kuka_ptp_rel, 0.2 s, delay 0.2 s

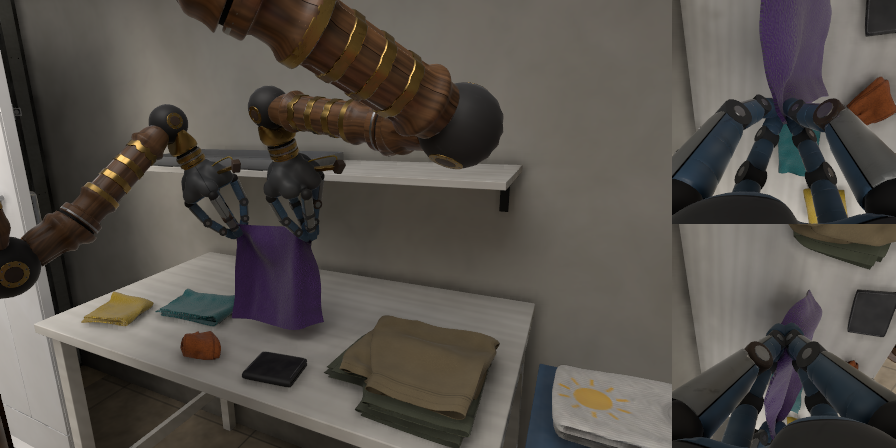R joints 45 62 -99 122 42 -97 -69, 613 -122 282, 33 -7 -94, -75 59 -31, 1, tips 0 -7 182, 9 2 183, 3 13 182, -12 0 181. L joints 14 7 -26 124 16 -106 65, 602 82 268, 33 -29 -90, -70 -72 -3, 2, tips 0 11 180, 14 -4 181, 1 -10 183, -12 4 182. Torso joints 543. Base. Camera -216 -629 545, 85 45 -25, 46 -89 -3

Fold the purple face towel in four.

R: PTP_REL {A1 0.24, A2 -0.75, A3 0.13, A4 -0.29, A5 -0.44, A6 -0.27, A7 1.61}
R: GRIP(0.0)
L: PTP_REL {A1 -0.24, A2 -0.03, A3 -0.23, A4 0.30, A5 -1.07, A6 -0.03, A7 0.38}
L: GRIP(0.0)
